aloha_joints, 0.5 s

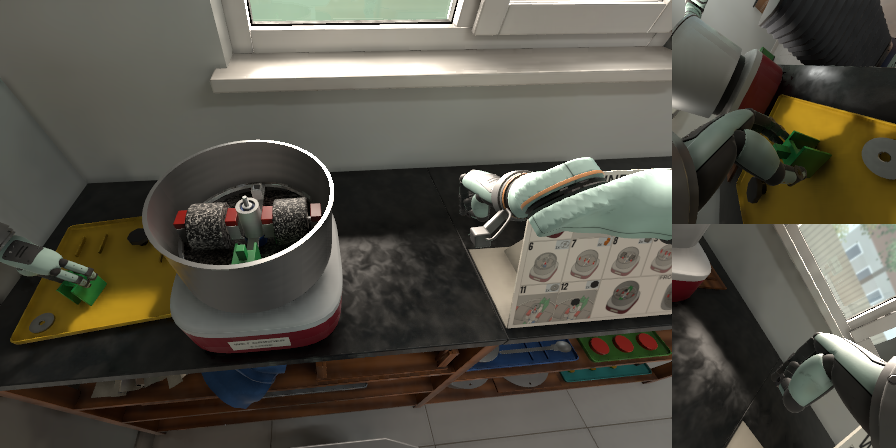R joints 85 90 -81 134 59 -70 92, 491 -267 198, 23 -13 -96, 96 16 21, 0, tips 18 36 68, 15 37 103, 5 36 63. L joints 46 72 -41 58 153 -104 -83, 484 468 63, 14 -2 -99, 18 98 0, 41, tips 13 -12 105, 18 -66 105, 3 -66 105. Torso joints 222. Base. Camera 156 -7 562, 66 -7 -75, -8 -100 1
[0.802, 1.261, -0.716, 1.011, 2.671, -1.816, -1.448, 0.51, 0.013, -0.012, 0.105, 0.018, -0.066, 0.105, 0.003, -0.066, 0.105, 1.475, 1.572, -1.417, 2.345, 1.026, -1.226, 1.611, 0.00, 0.018, 0.036, 0.068, 0.015, 0.037, 0.103, 0.005, 0.036, 0.063, 0.222, 0.000, 0.000, 0.000]

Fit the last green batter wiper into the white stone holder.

[0.801, 1.263, -0.715, 1.015, 2.670, -1.815, -1.446, 0.18, 0.014, -0.027, 0.103, 0.018, -0.052, 0.103, 0.003, -0.057, 0.104, 1.475, 1.572, -1.417, 2.345, 1.026, -1.225, 1.611, 0.00, 0.018, 0.037, 0.067, 0.015, 0.039, 0.104, 0.005, 0.036, 0.063, 0.222, 0.000, 0.000, 0.000]
